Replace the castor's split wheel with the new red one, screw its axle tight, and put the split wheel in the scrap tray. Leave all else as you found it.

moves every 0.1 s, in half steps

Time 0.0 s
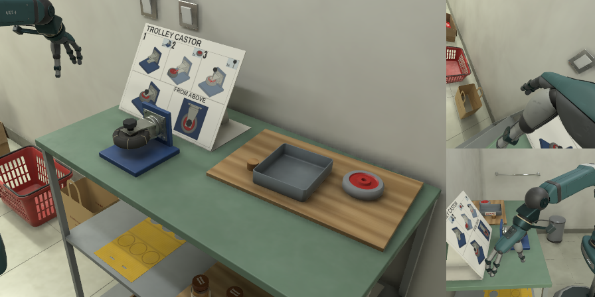C532 R378630589499600500521500598096t515488623i521606624m504606625e358567473

hold
R498498492
R495494478
R489488457
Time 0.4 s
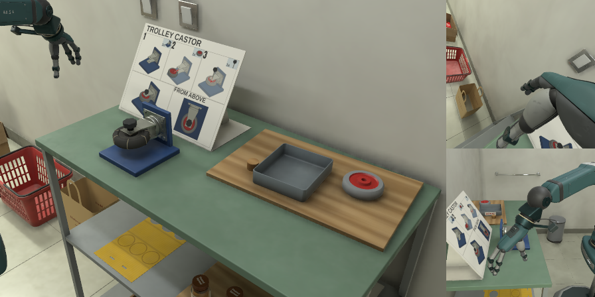C532 R377629585499600500521500598096t515488623i521606624m504606625e358566471

R484484439500498500500
R480480425
R479478417
R477478410498498500500
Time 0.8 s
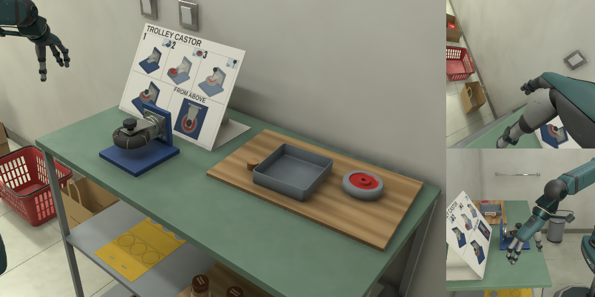C532 R373625568500600501520499598096t515488623i521606624m504606625e354560455

R477478410
R479478417498498500500
R480480425
R483484443498498500500
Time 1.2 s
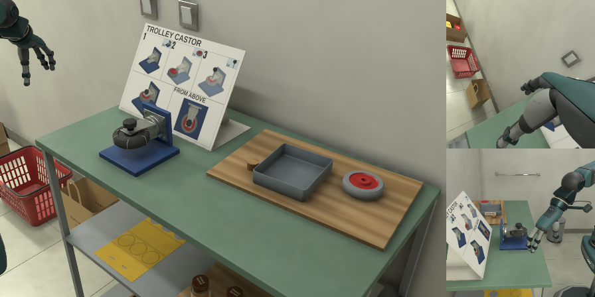C532 R368621551500600501519499598096t515488623i521606624m504606625e351558437

R488490461
R495496480
hold
R500500500
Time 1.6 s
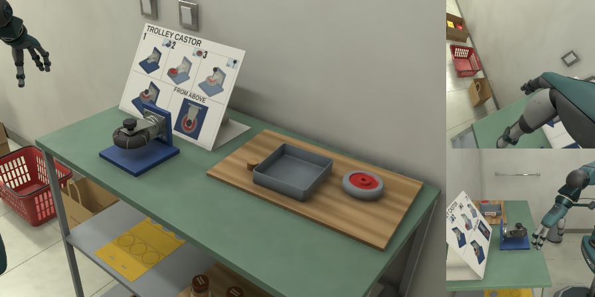C532 R367620547500600500518500598096t515488623i521606624m504606625e350558431

hold
hold
B500500498
B500500492
B500500484
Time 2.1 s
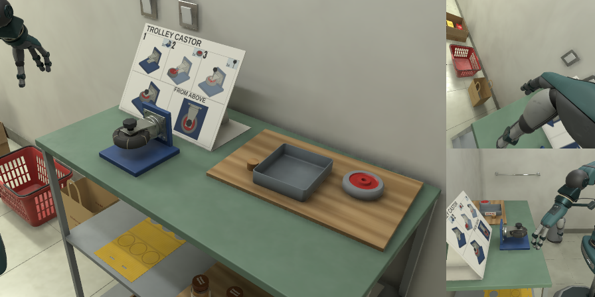C532 R368620547500600500519500598096t515488623i521606624m504606625e350558431

B500500477
B500500469
B500500462
R502500498 B500500455
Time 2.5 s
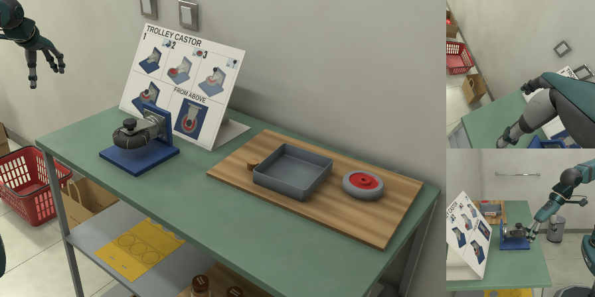C532 R379620544500600500528500596096t515488623i521606624m504606625e350558430

B500500449
B500500443
B500500438
B500500434
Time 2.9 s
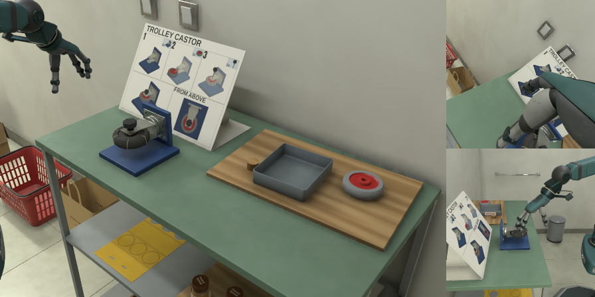C532 R399620535500600500544500590096t515488623i521606624m504606625e351558428

B500500429
B500500425
R502500498 B500500422
B500500421
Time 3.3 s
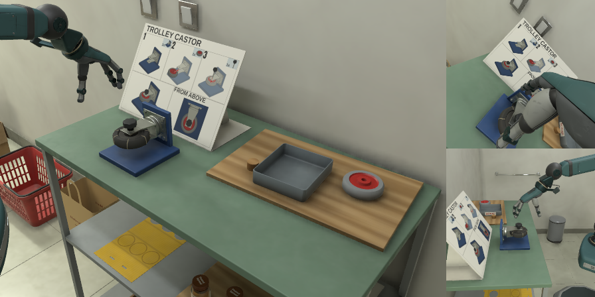C532 R423620518500600500563500577096t515488623i521606624m504606625e351558426

B500500419
B500500417
B500500417
B500500419
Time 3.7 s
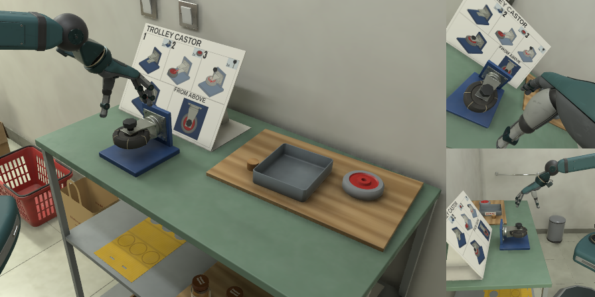C532 R443620494500600500581500559096t515488623i521606624m504606625e351558422

B500500420
B500500422
B500500425
B500500428
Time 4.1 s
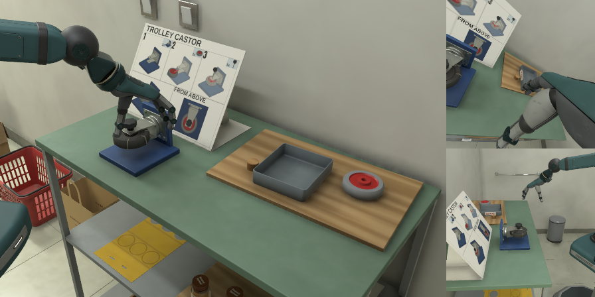C532 R457620468500600500592500538096t515488623i521606624m504606625e350558420

B500500432
R500498500 B500500437
B500500443
R500500500 B500500448
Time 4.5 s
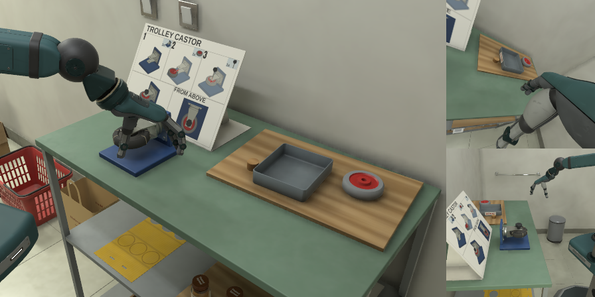C532 R463620444500600500598500519096t515488623i521606624m504606625e349558418

B500500454
B500500461
R500500500 B500500469
B500500476
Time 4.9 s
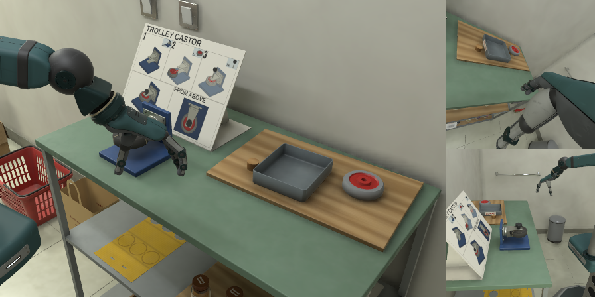C532 R465620429500600500600500507096t515488623i521606624m504606625e348558417

B500500483
R500500502 B500500490
hold
hold
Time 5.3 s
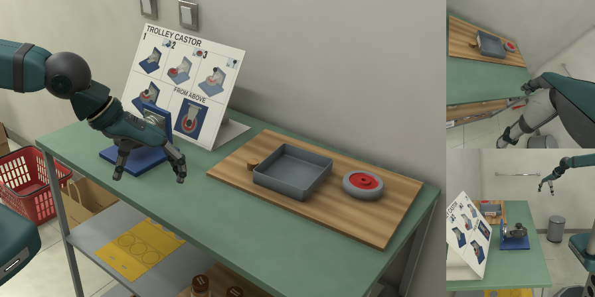C532 R465620425500600500600500504096t515488623i521606624m504606625e348558416

hold
B502500500
B509500500
B519500500
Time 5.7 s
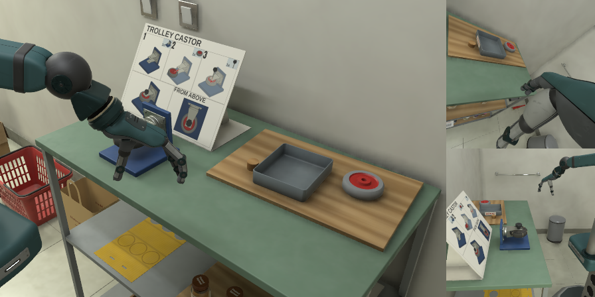C532 R466620424500600500600500504096t515488623i521606624m504606625e349558415

B529500500
B539500500
B547500500
B554500500
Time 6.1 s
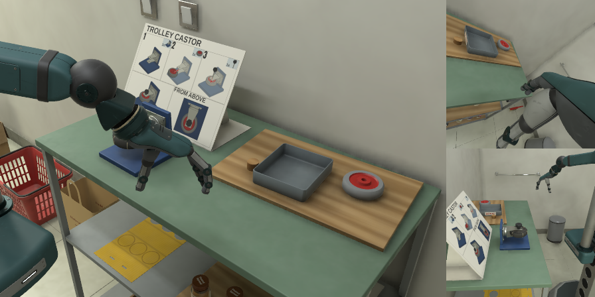C532 R479620415500600500600500504096t515488623i521606624m504606625e363558406

B560500501
B564500501
B566500500
B566500500
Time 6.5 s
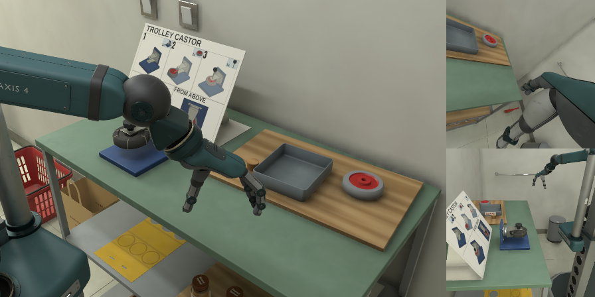C532 R502620399500600500600500504096t515488623i521606624m504606625e386558391

B565500501
B562500501
B558500500
B551500500
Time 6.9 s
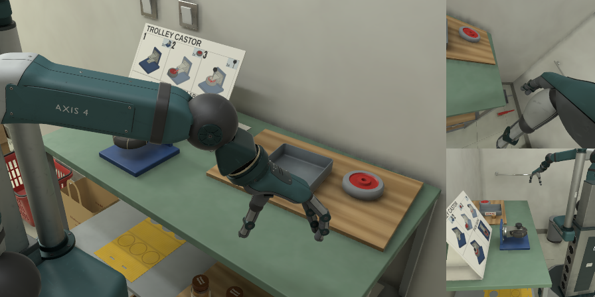C532 R525620384500600500600500504096t515488623i521606624m504606625e408558375

B544500500
B535500500
B525500500
B515500500
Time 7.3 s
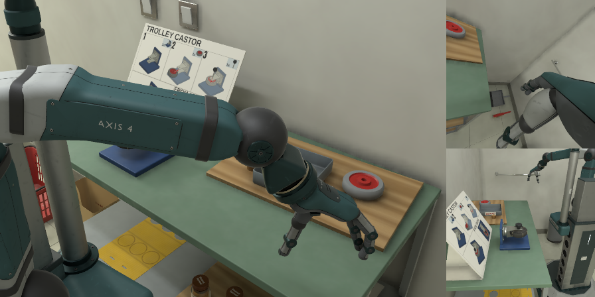C532 R539620375500600500600500504096t515488623i521606624m504606625e422558367

B506500502
B500500510
B499500523
R500500502 B500500537
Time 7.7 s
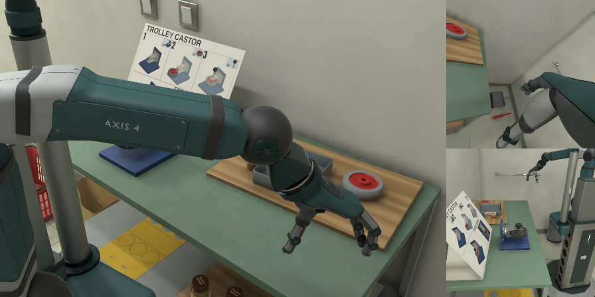C532 R539620379500600500600500507096t515488623i521606624m504606625e423558366

B500500549
R500500502 B500500559
B500500567
B500500571
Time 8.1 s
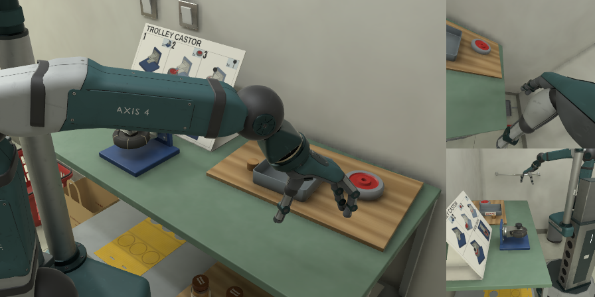C532 R537620401500600500597500525096t515488623i521606624m504606625e425558368

B500500572
B500500571
B500500567
B500500559
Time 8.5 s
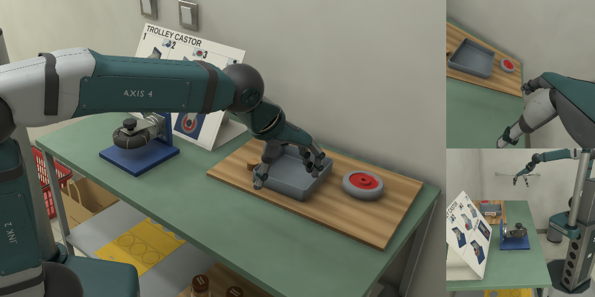C532 R528620426500600500589500545096t515488623i521606624m504606625e426558370

B500500549
B500500537
B500500523
R500500498 B500500509
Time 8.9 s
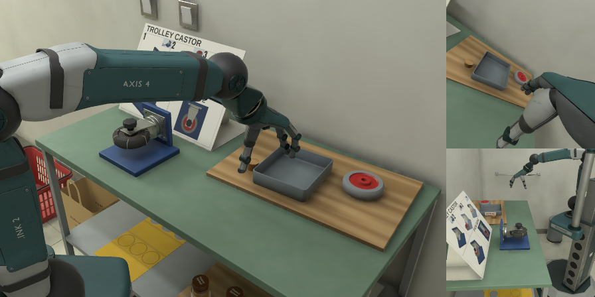C532 R521620439500600500583500555096t515488623i521606624m504606625e426558371

hold
hold
hold
R487500513500496500500t500505501i500495501m500494500 B500500500
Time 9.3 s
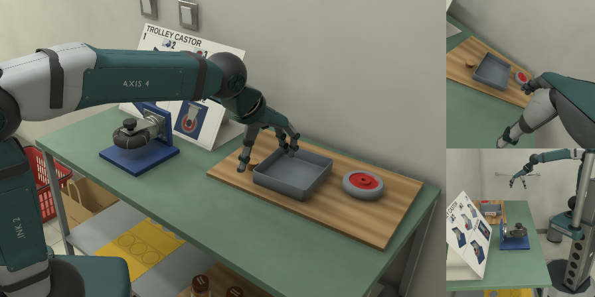C532 R521620439500600500583500555096t515488623i521606624m504606625e426558371

R474502529502494500500t500512501i500488501m500488500
R457502550504490502500i500486501m500488500
R440502567504484502500t500513500i500488500m500488500
R431504576504482502500t500512500i500489500m500488500
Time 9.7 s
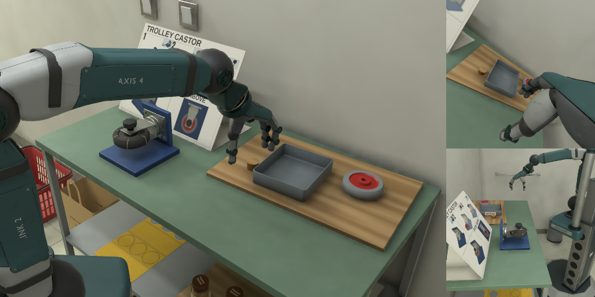C532 R512620449499600502578500562076t515501624i521591626m504593625e425558370

R425504582506482504500t500513500i500489500m500488500
R423504584506482504500t500502500i500495500m500493500
R421504583506480504500t500510500i500496500m500498500
R419502583506482506500t500504500i500496500m500496500
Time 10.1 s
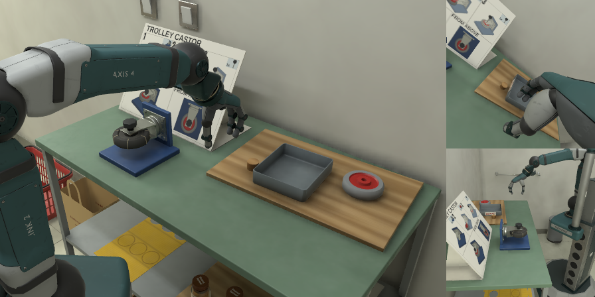C532 R497621466496600505569499573057t515510624i521582626m504583625e427558371

R417504581506482506500t500504500m500496500
R417504581506482506500t500505500i500495500m500497500
R415502581506482506500t501518497i500488498m500493499
R415504579504482506500t500501500i500501500m500499500
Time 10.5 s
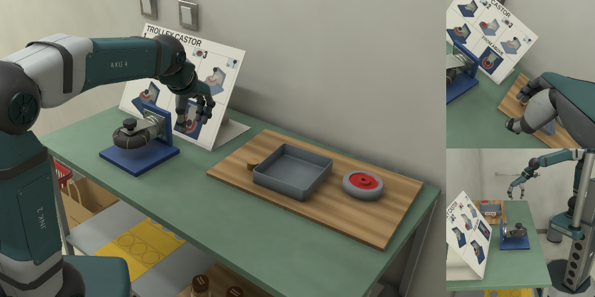C532 R480622483491599507559499581042t515520624i521575625m504578625e430558376

R413504577504484506500t500496500
R413504577506484506500i500507501
R413504575506486506500i500502500
R411504573504486506500t500498500
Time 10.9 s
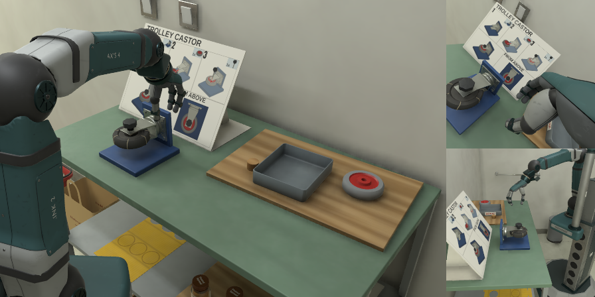C532 R463623499487599508549500587047t515516624i521578626m504578625e433559384

R411504573504486506500
R416504569504488506500
R422504561502490506500
R441502545502494504500
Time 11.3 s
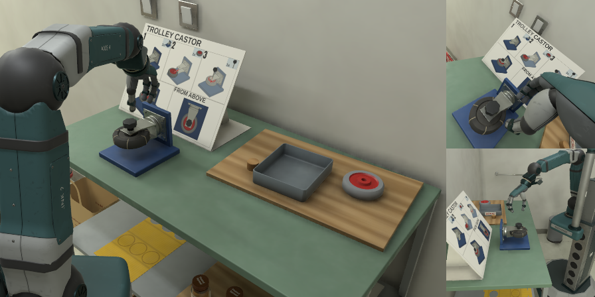C532 R445623513482598507540500592047t515516624i521578625m504578625e433561395

R460502530502496504500
R477500515502498502500
hold
hold
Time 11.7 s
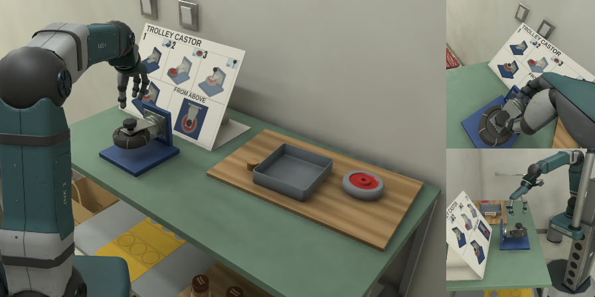C532 R440624517480598508539500592047t515516624i521578625m504578625e432561398

hold
hold
hold
R498514500t500503500i500498500m500499500
R496532502t500508499i500495499m500497499
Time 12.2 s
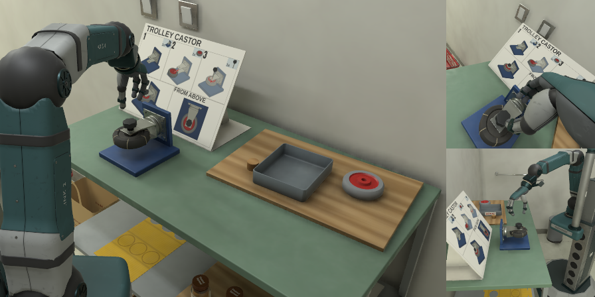C532 R440625517480598508538500592047t515516624i521578625m504578625e432561398

R494548506500498500500t500503500i500498500m500499500
R492554506t500499500i500501500
R494548502
R496538500i500501500
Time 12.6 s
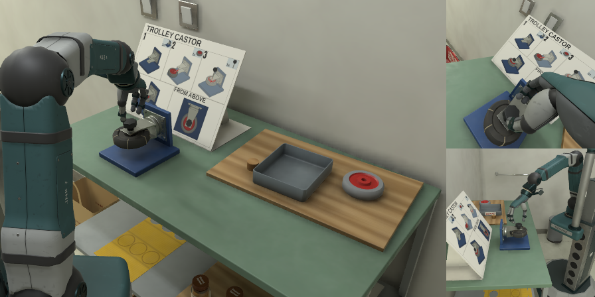C532 R438636518480598508538500593043t515518624i521577625m504577625e432562401

R498530500
R500526500
R500514500
hold
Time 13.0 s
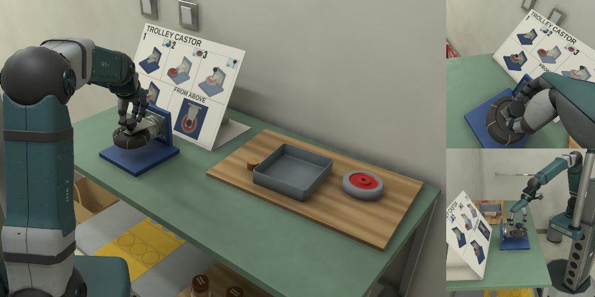C532 R438641518480598508538500593044t515517624i521577625m504577625e432563402

R500500498
Rt500505500i500495500m500495500
hold
Ri500495500m500495500
Rt500504500i500495500m500495500
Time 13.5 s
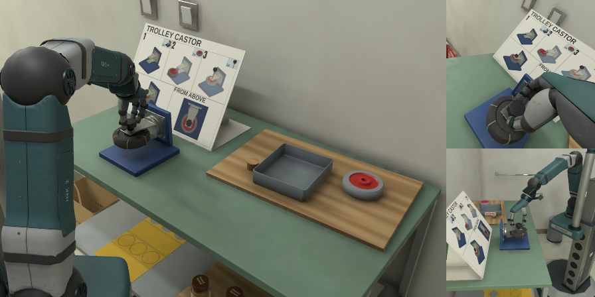C532 R438641518480598508538500593036t515521624i521572625m504572625e432563402

Rt500498500i500495500m500495500
Rt500498500i500495500m500495500
Rt500501500i500499500m500499500
Rt501514498i500492498m500496499
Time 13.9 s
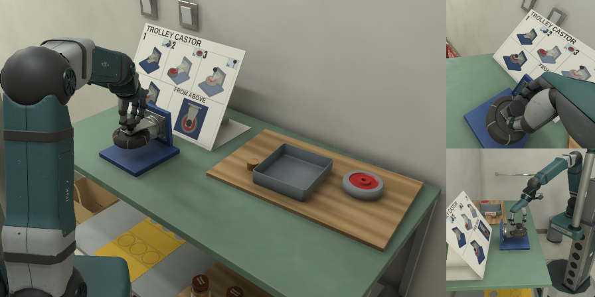C532 R438641518480598508538500593034t515520624i521569626m504568626e432563402

Rt502527493i499484495m500492497
Rt503535488i499478492m500488495
R500500500500498498500t503533488
R500500500498492494500t502527491i499481494m501490496
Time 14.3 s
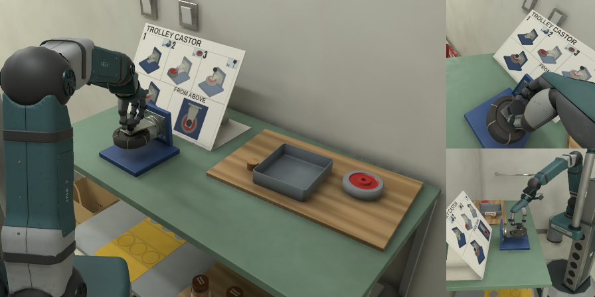C532 R438641518481598507536500593029t516524624i521568625m503568625e432563402

R500500502497486490500t501524493i499484495m501491497
R498500502497480486500t501527491i499481494m501490496
R496500502497476484500t501531489i499479493m501489496
R496500502495472482500t500534488i499477492m501489496
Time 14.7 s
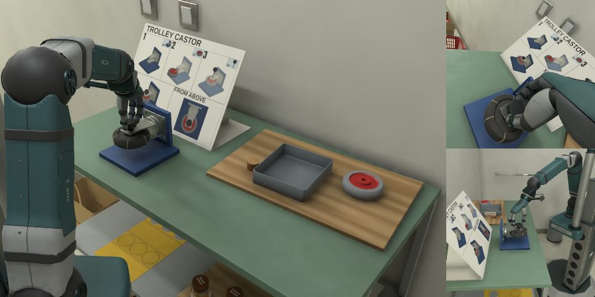C532 R438641518491600502521500598029t519523624i521568625m504566625e432563403

R494500502495470480500
R494500500497470480500t497534488
R492500500499470480500t495534487
R492502500499470478500
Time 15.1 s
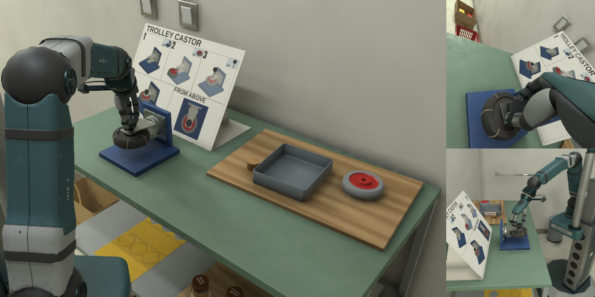C532 R438641518506600500500500600028t522524624i520568625m504566625e432564404

R492502500501470478500t492533487
R492502498501472480500
R494502498501478484500
R496502498501484488500
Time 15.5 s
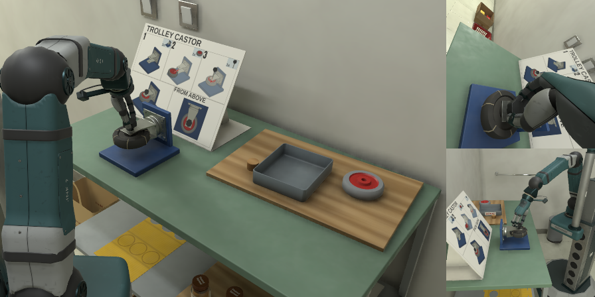C532 R437641518519598504481500598029t518524624i520568625m504567626e431563404

Rt497517496i500488497m500494498
R500502500500496498500t503500500i499500500m500499500
R502502500500498498500t505498500i499503500m500501500
Rt504497499i499505500m500503499
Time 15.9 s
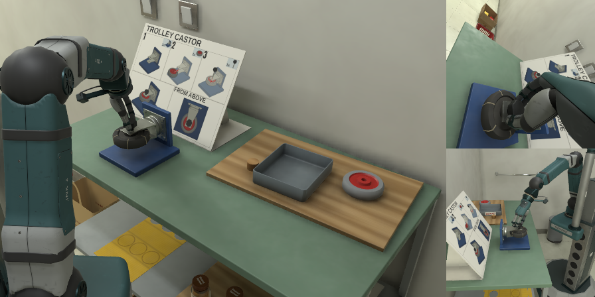C532 R437641518521598505478500598033t518521624i520570625m504569626e431563404

Rt502494500i500509500m500509499
Rt498494500i501509500m500510499
Rt497496500i501504500m500506500
Rt497499500
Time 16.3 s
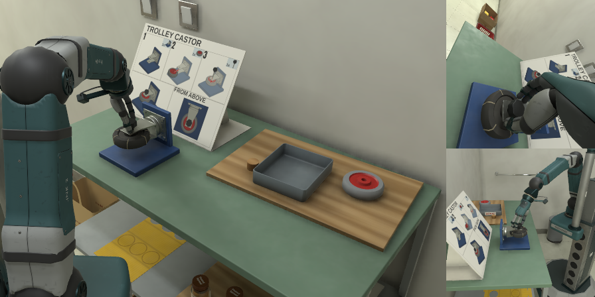C532 R437641518521598504479500598047t517516624i521578625m504578625e431563404

R502498500500502502500t497501500m500499500
R502498500500506504500
R502500500500510508500
R502498500499516512500
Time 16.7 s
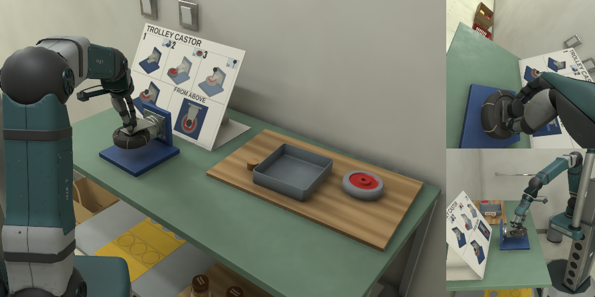C532 R438641518517599503484500599045t515517624i521577625m504577625e431563404

R502498500499520514500
R504498500499522516500
R504498500499522516500
R502498500499522516500
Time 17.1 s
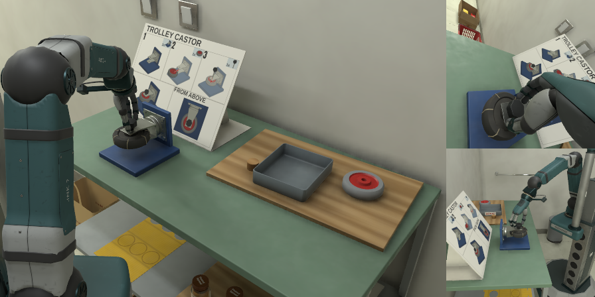C532 R438641518505600500501500600045t515517624i521577625m504577625e432564404

R502498500499516512500
R502500500500510508500
R502500500500506504500
hold
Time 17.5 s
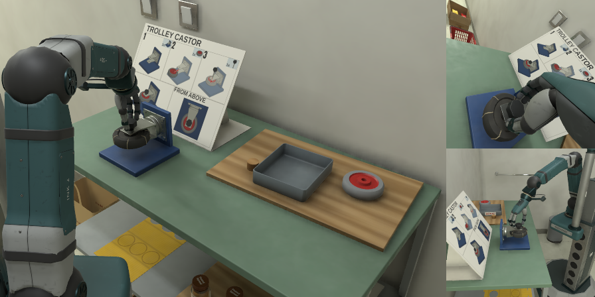C532 R438641518500600500509500600045t515517624i521577625m504577625e432564404

hold
R469502478500494500500t500503500i500496500m500496500
R444502469500488500500t500508499i500495500m500497500
R459498508t500503500i500496500m500499500
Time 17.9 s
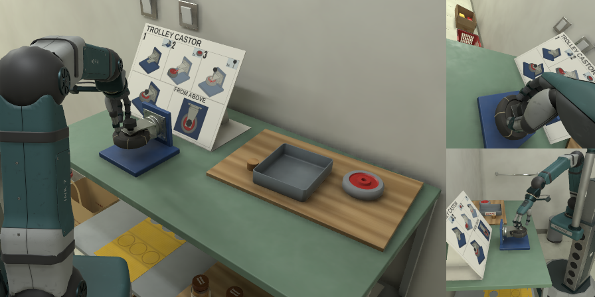C532 R431641515500600500503500600040t515521624i521574625m504579626e431562401

R493500550t501510498i500495499m501492498
R530502540500506500500t502521495i500486497m501490498
R554500503502512500500t502524493i500485496m500490497
R565496492502512500500t497493502i500505502m500500501
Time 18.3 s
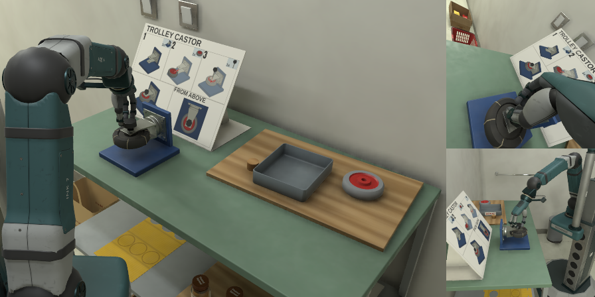C532 R436641520500600500509500600015t530534621i521560622m504567623e432565407

R570498498500512500500t490485503i500511503
R552498471500508500500t478484503i500513503m500506502
R520500439t474497500i500504500
R472498460502494498500t490502499
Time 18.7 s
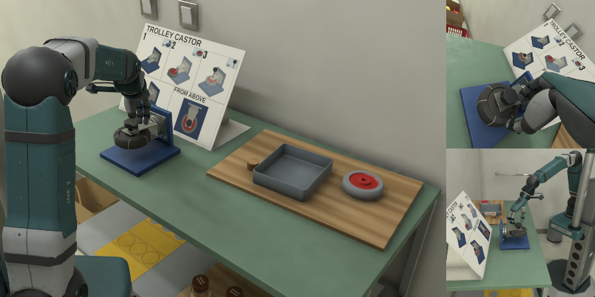C532 R444641512500600500513500599044t512515625i520577626m504573625e433562401

R442498497500488500500t500504500
R428502506498486500500t504505500i502493499
R422500499498484500500i502487499
R449502523i502487499m502490499
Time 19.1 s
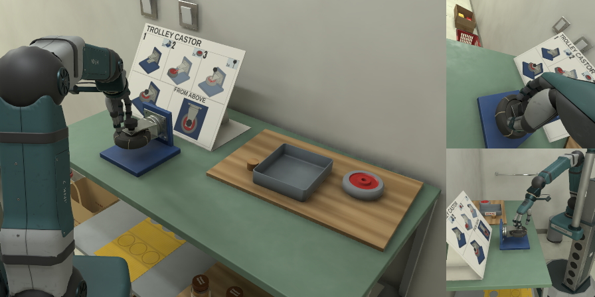C532 R431640514500600500504500600041t514520624i520573625m504579626e431562400

R489502557i501496500m501487498
R525502544500506500500i500501500m500496499
R552500503502510500500
R563496490502512500500m500502500
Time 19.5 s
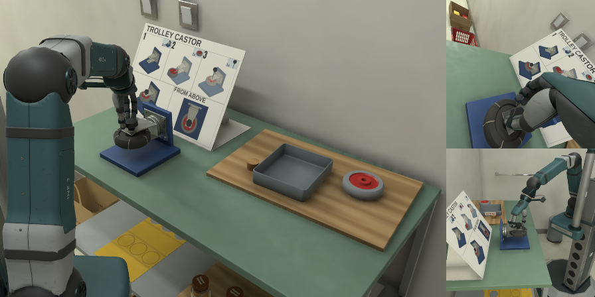C532 R438641520500600500508500600040t521517625i521572625m504572625e432565407

R566498496500512500500
R542500472500508500500t493507499
R506500440t495509499
R471496456500494500500t499503500
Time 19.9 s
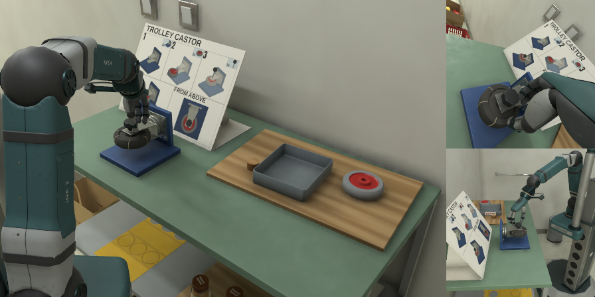C532 R444640513500600501513499599040t513521624i520579625m504574625e433562401

R448498497500488500500t501500500
R430502506498486500500i502491500
R424500497498486500500i502487500
R449502523498490500500i502487499m501490499
